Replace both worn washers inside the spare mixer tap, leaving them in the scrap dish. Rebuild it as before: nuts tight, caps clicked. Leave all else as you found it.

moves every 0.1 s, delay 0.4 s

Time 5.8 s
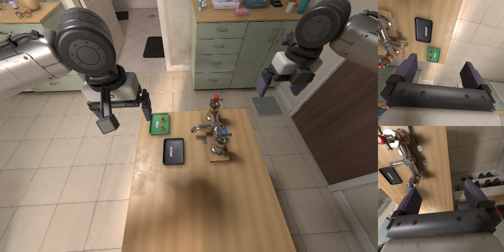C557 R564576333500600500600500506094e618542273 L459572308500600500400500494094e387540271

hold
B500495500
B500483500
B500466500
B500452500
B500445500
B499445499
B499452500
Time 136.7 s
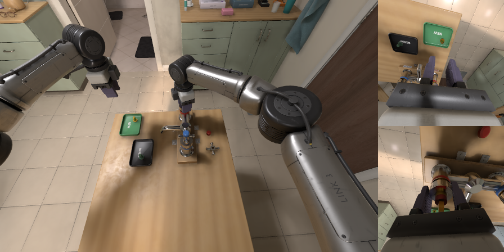C557 R493619356500600500536500407044e550561299 L428594352500600500493500600026e393558278

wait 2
R500500500500475500500e500500500
R500500500500451500500
R500500500500439500500e501502500
R500500500500438500500
R500500500500437500500
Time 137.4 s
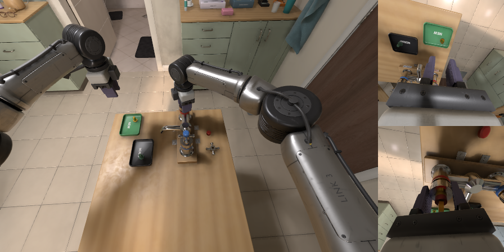C557 R493619356500600500547500412044e550561299 L428594352500600500493500600026e393558278

R500500499500437500500e502502500
R500500499500437500500
R500500499500438500500
R500500499500438499500e499500500
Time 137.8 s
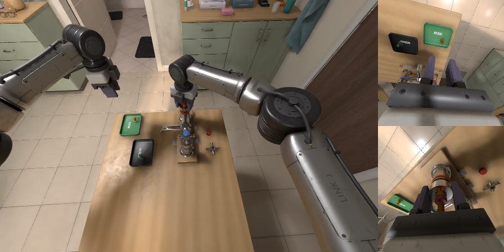C557 R493618356500600500598500479044e551563299 L428594352500600500493500600026e393558278

R500500499500437499500
R500500500500437500500
R500500500500438500500e500502500
R501500500500438500500
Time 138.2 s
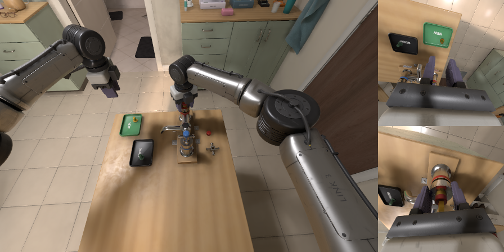C557 R493619356500600500578500562044e551564299 L428594352500600500493500600026e393558278

R501500500500437500500
R501500500500437500500e501502500
R500500500500438500500
R500500500500438499500
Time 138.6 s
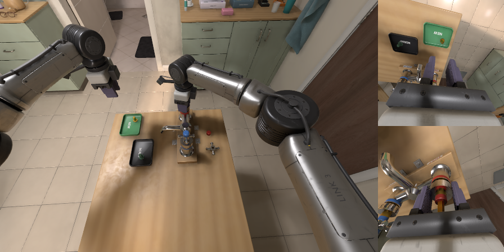C557 R493619356500600500501500600044e551565299 L428595352500600500493500600026e393558278

R500500500501437500500e500500500 Le500499500
R500500500500437500500
R500500500500438500500
R500500500500438500500e500501500
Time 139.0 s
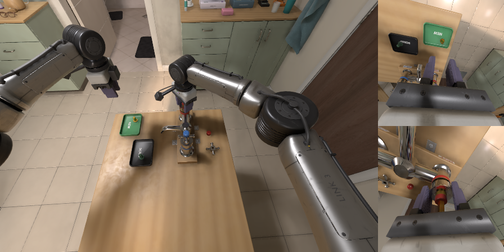C557 R493618356500600500423500564044e551566299 L428594352500600500493500600026e393558278

R500500500500441500510
R500500500500461500507
hold
hold
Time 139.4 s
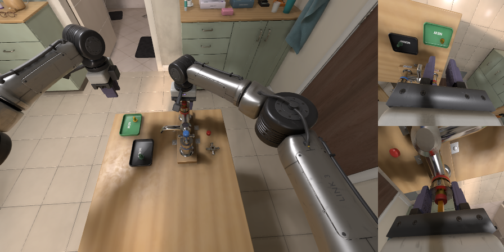C557 R493619356500600500402500482044e551566299 L428595352500600500493500600026e393558278

R500500500500504500500
R500500500500524500500
R500500500500547500500e500497500 Le500500499
R500500500500559500500
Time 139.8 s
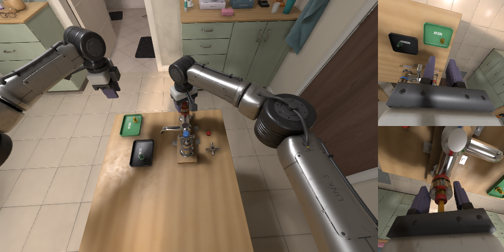C557 R493619356500600500414500449051e551567299 L428595352500600500493500600026e393558278

R500500500500561500500
R500499500500561500500e499497500
R500500500500562500500 Le500502500
R500500500500562500500
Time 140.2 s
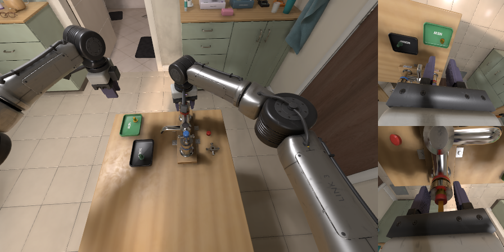C557 R493618356500600500400500501051e551565299 L427594352500600500493500600026e393557278

R500501500500561500500e499498500
R500500500500561500500
R500499501500562500500
R500501500500562500500e499498500
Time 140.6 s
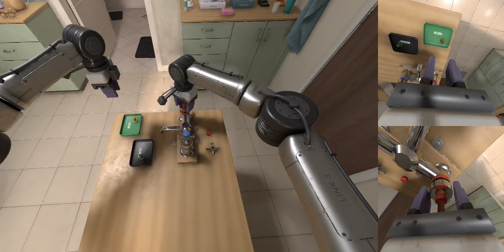C557 R493618356500600500437500577051e551565299 L428594352500600500493500600026e393557278

R500500500500562500500
R500500499500561500500
R500500500500561500500e499497500
R500500500500561500500
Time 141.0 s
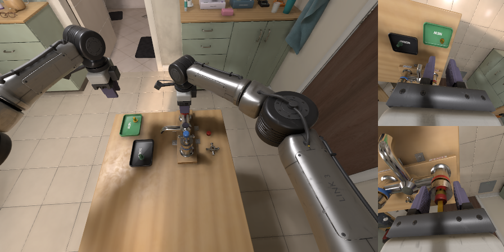C557 R493618356500600500519500598051e551564299 L428595352500600500493500600026e393557278

R500500500500562500500
R500500500500562500500e499498500
R500500500500561500500
R500499500501561500500e500495500
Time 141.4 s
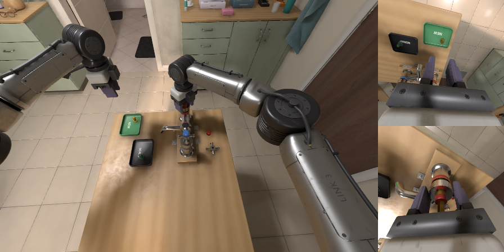C557 R493618356500600500587500549051e551563299 L428594352500600500493500600026e393557278

R500500500500562500500
R500500500500562500500e499495499
R500500500500561501500
R500500500501561500500
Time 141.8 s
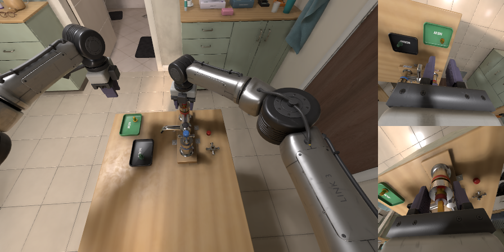C557 R493618356500600500594500465051e551562299 L428594352500600500493500600026e393557278

R500500500500558500460e498497500
R499500499500537500460
R500499500500515500460
hold
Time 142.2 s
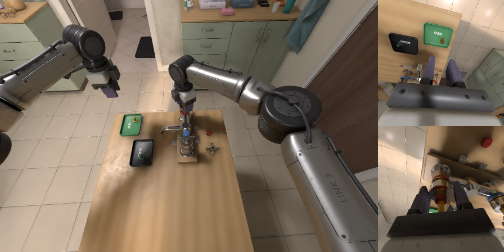C557 R493619356500600500533500406051e551561299 L428595352500600500493500600026e393557278

hold
R500501500500500500460
R500501500500500500490
R500501500500500500490
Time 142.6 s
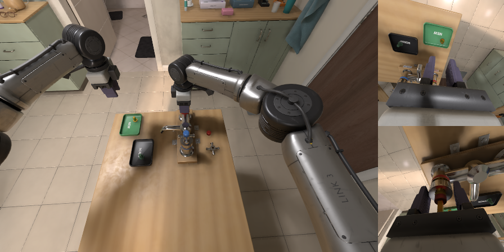C557 R493618356500600500500500400045e550560299 L428594352500600500493500600026e393557278

R500501500500500500490
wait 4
R500501500500475500500
R500500500500450500500
R500500500500438500500e501501500
R500500500500438500500
R500500500500438500500
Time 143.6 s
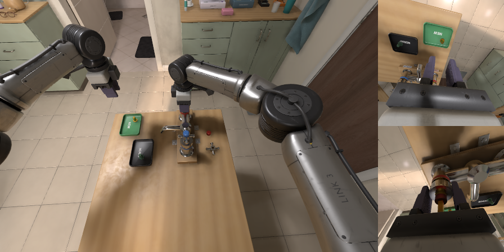C557 R493618356500600500502500400045e550560299 L428594352500600500493500600026e393557278

R500500500500437500500
R500500500500437500500e501502500
R500500500500437500500
R500500500500438500500
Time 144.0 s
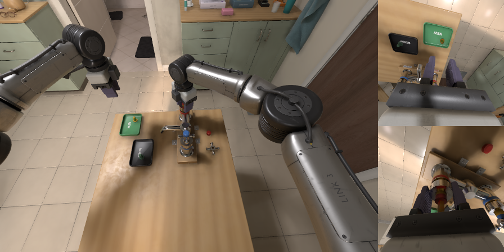C557 R493618356500600500577500436045e551562299 L428594352500600500493500600026e393557278

R500500500500438500500e500501500
R500499500500438500500
R500499500500437500500
R500499500500437500500e500501500
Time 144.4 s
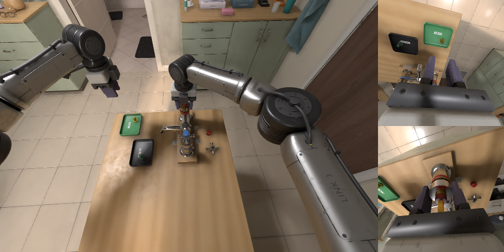C557 R493618356500600500598500520045e551563299 L428594352500600500493500600026e393557278

R500499500500437500500
R500499500500438500500
R500499500501438500500
R500499500501438500500e500499501
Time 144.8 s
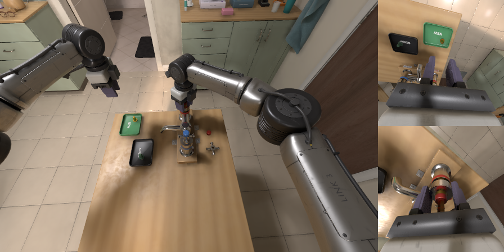C557 R493618356500600500547500588045e551563299 L428594352500600500493500600026e393557278

R500499500501437500500
R500499500501437500500
R500499500500437500500e500500500
R500499500500438500500
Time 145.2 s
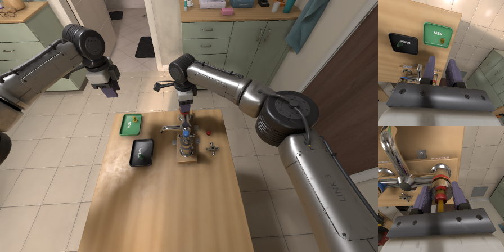C557 R493618356500600500461500592045e551565299 L428594352500600500493500600026e393557278

R500498500500442500500
R500500500500462500500
hold
hold
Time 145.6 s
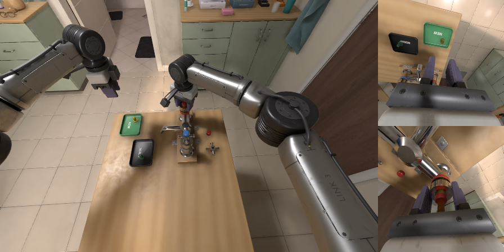C557 R493618356500600500404500528045e551565299 L428595352500600500493500600026e393557278

R500499500500500500500
hold
R500500500
R500501500500500500510
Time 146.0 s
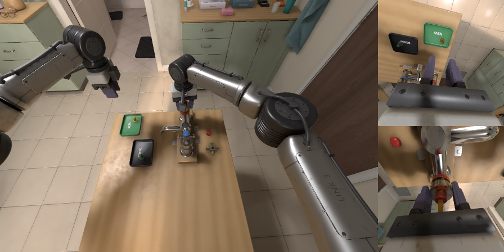C557 R493618356500600500401500484045e551566299 L428595352500600500493500600026e393557278

R500501500500500500505
hold
hold
hold
R501497500
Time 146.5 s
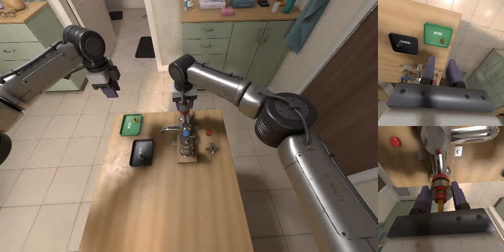C557 R493618356500600500401500484046e551566299 L428595352500600500493500600026e393557278

R501493500
R500491501
R500491501
hold
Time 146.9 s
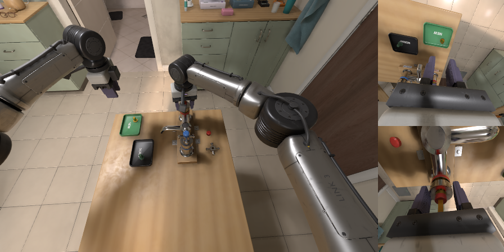C557 R493618356500600500401500484050e551566299 L428595352500600500493500600026e393557278

R500498500
hold
R500500499500500500460
R500500500500500500460
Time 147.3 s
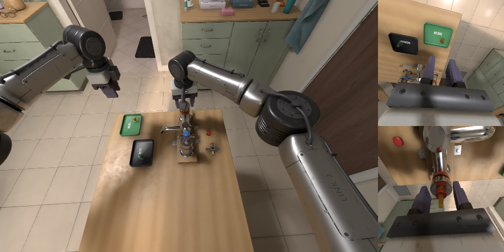C557 R493614356500600500401500484050e552564299 L428595352500600500493500600026e393558278

R500500500500500500460
R500501500500500500460
R500501500500500500463
R500500500
hold
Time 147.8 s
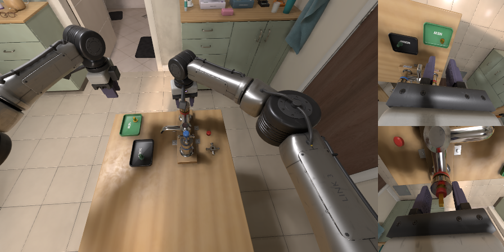C557 R493615356500600500401500484037e552564299 L428595352500600500493500600026e393557278

hold
hold
hold
hold
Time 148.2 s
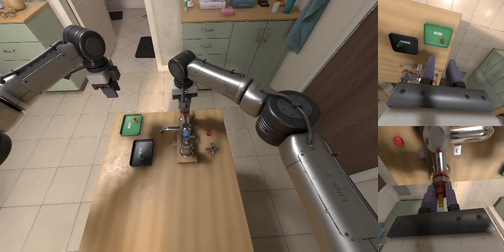C557 R493615356500600500401500484021e552565299 L428595352500600500493500600026e393557278

hold
R500497500
R500495500
R500493500
R500493500
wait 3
R500490500
